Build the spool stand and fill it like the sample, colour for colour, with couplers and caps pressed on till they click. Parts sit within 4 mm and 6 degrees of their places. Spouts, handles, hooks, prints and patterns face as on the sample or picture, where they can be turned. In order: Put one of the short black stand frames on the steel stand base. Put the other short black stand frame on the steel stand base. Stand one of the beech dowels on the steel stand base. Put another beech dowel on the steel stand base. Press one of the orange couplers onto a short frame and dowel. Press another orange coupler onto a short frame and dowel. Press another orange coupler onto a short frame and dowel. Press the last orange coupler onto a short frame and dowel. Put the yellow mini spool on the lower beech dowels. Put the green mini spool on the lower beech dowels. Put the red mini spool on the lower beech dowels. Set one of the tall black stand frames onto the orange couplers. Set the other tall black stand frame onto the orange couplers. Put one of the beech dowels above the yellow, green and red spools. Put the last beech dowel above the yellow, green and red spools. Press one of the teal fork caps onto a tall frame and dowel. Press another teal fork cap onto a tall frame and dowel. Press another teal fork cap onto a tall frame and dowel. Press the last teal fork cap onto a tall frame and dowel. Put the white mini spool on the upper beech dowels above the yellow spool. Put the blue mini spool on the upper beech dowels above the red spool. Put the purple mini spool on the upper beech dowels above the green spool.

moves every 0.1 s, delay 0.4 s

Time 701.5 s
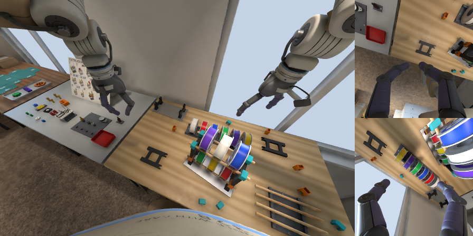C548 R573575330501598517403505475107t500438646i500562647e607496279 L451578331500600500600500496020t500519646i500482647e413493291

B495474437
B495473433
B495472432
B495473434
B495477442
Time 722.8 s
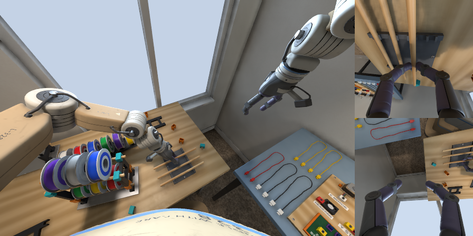C549 R573575330501599517403505475052t500466646i500534647e608496278 L499643316542591507454514588005t500511646i500489647e423554308

L451478526492479505500
L449479524492478506500
L448479519493478506500
L447480512495477506500
L444481506496475506500
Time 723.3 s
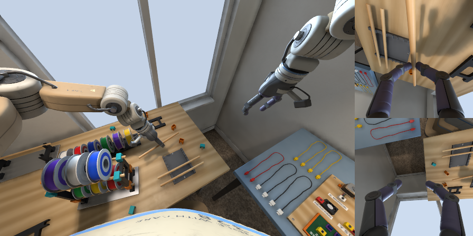C549 R573575330501599517403505475052t500466646i500534647e608496278 L478629329533594506430520568005t500511646i500489647e411540307

L444483501496475506500e475487485
L445486496496475506500e476490484
L444489491496473506500e476492482
L443493489497472506500
L443497487497473506500
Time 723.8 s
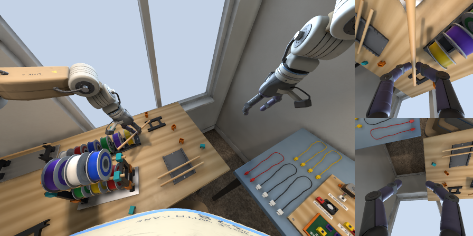C549 R573575330501599517403505475052t500466646i500534647e609496278 L446618338519598507404517523005t500511646i500489647e394531298

L443500486497473506500e479499480
L445502486498473506500e485496483
L445502486498473507500e485499483
L445502485499473507500e486503483
L446503485500473507500e486504482
